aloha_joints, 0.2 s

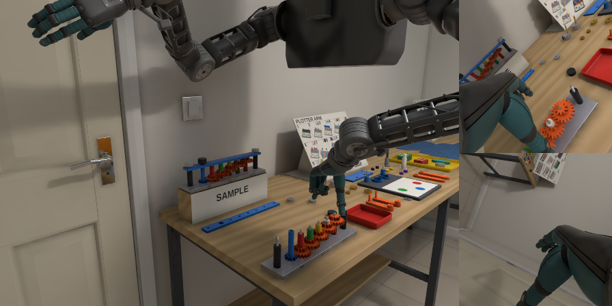R joints 63 11 -46 79 0 -80 -29, 744 -135 534, 53 -72 -44, 75 64 -15, 96, tips 15 -12 123, 21 106 124, 4 106 125, -13 107 122. L joints 20 59 -74 121 70 -47 -62, 213 129 118, 1 0 -100, 34 94 0, 72, tips 15 12 123, 15 -106 124, 7 -43 75, -10 -40 66. Torso joints 634. Base. Camera 923 579 451, -62 -75 -23, -77 64 -2
[0.357, 1.037, -1.286, 2.120, 1.228, -0.824, -1.077, 0.75, 0.015, 0.012, 0.123, 0.015, -0.106, 0.124, 0.007, -0.043, 0.075, -0.010, -0.040, 0.066, 1.103, 0.185, -0.796, 1.384, -0.004, -1.390, -0.512, 1.00, 0.015, -0.012, 0.123, 0.021, 0.106, 0.124, 0.004, 0.106, 0.125, -0.013, 0.107, 0.122, 0.634, 0.000, 0.000, 0.000]

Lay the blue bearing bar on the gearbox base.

[0.356, 0.998, -1.285, 2.116, 1.182, -0.828, -1.010, 0.58, 0.015, 0.001, 0.125, 0.015, -0.095, 0.126, 0.007, -0.043, 0.075, -0.010, -0.040, 0.065, 1.103, 0.185, -0.796, 1.384, -0.004, -1.390, -0.513, 1.00, 0.015, -0.012, 0.123, 0.021, 0.106, 0.124, 0.004, 0.106, 0.125, -0.013, 0.107, 0.122, 0.634, 0.000, 0.000, 0.000]
